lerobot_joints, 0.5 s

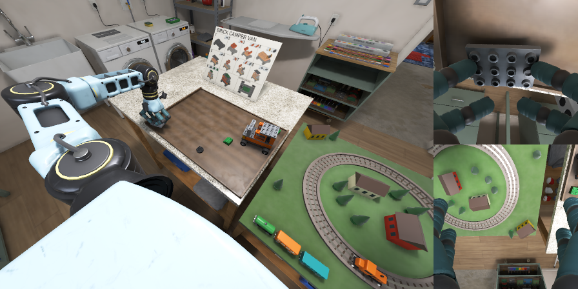R joints 132 6 -121 28 -48 115 110, 546 -164 1300, 0 0 -100, 0 100 0, 112, tips 19 -66 131, 19 66 131, -19 66 131, -19 -66 131. L joints 84 97 -97 86 -88 88 -86, 307 590 915, -19 -5 -98, 27 -96 0, 47, tips 19 29 113, 19 -34 117, -19 -19 107, -19 19 107. Torso joints 716. Base. Head 40 53. Camera 111 51 1408, 46 39 -80, 64 -76 0
{"right_j1.pos": 131.6, "right_j2.pos": 5.9, "right_j3.pos": -121.1, "right_j4.pos": 28.5, "right_j5.pos": -48.3, "right_j6.pos": 115.1, "right_j7.pos": 110.4, "right_grip.pos": 100, "right_thumb_x.pos": 18.6, "right_thumb_y.pos": -65.9, "right_thumb_z.pos": 131.1, "right_index_x.pos": 18.6, "right_index_y.pos": 65.7, "right_index_z.pos": 131.2, "right_middle_x.pos": -18.6, "right_middle_y.pos": 65.7, "right_middle_z.pos": 131.2, "right_ring_x.pos": -18.6, "right_ring_y.pos": -65.7, "right_ring_z.pos": 131.2, "left_j1.pos": 84.3, "left_j2.pos": 97.3, "left_j3.pos": -97.4, "left_j4.pos": 85.8, "left_j5.pos": -87.6, "left_j6.pos": 88.3, "left_j7.pos": -86.3, "left_grip.pos": 42, "left_thumb_x.pos": 18.6, "left_thumb_y.pos": 29.2, "left_thumb_z.pos": 113.2, "left_index_x.pos": 18.6, "left_index_y.pos": -33.7, "left_index_z.pos": 116.7, "left_middle_x.pos": -18.6, "left_middle_y.pos": -18.7, "left_middle_z.pos": 107.3, "left_ring_x.pos": -18.6, "left_ring_y.pos": 18.9, "left_ring_z.pos": 107.4, "t1.pos": 715.9, "forward.pos": 0.0, "left.pos": 0.0, "turn_left.pos": 0.0, "pan.pos": 40.1, "tilt.pos": 52.6}

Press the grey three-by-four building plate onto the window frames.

{"right_j1.pos": 131.6, "right_j2.pos": 5.9, "right_j3.pos": -121.1, "right_j4.pos": 28.4, "right_j5.pos": -48.3, "right_j6.pos": 115.1, "right_j7.pos": 110.4, "right_grip.pos": 100, "right_thumb_x.pos": 18.6, "right_thumb_y.pos": -65.8, "right_thumb_z.pos": 131.2, "right_index_x.pos": 18.6, "right_index_y.pos": 65.7, "right_index_z.pos": 131.2, "right_middle_x.pos": -18.6, "right_middle_y.pos": 65.7, "right_middle_z.pos": 131.2, "right_ring_x.pos": -18.6, "right_ring_y.pos": -65.7, "right_ring_z.pos": 131.2, "left_j1.pos": 89.5, "left_j2.pos": 92.0, "left_j3.pos": -85.5, "left_j4.pos": 95.4, "left_j5.pos": -82.2, "left_j6.pos": 102.7, "left_j7.pos": -49.6, "left_grip.pos": 29, "left_thumb_x.pos": 18.6, "left_thumb_y.pos": 21.9, "left_thumb_z.pos": 108.9, "left_index_x.pos": 18.6, "left_index_y.pos": -20.2, "left_index_z.pos": 110.5, "left_middle_x.pos": -18.6, "left_middle_y.pos": -18.4, "left_middle_z.pos": 107.2, "left_ring_x.pos": -18.6, "left_ring_y.pos": 18.6, "left_ring_z.pos": 107.2, "t1.pos": 716.0, "forward.pos": 0.1, "left.pos": 0.0, "turn_left.pos": 0.0, "pan.pos": 40.1, "tilt.pos": 52.6}
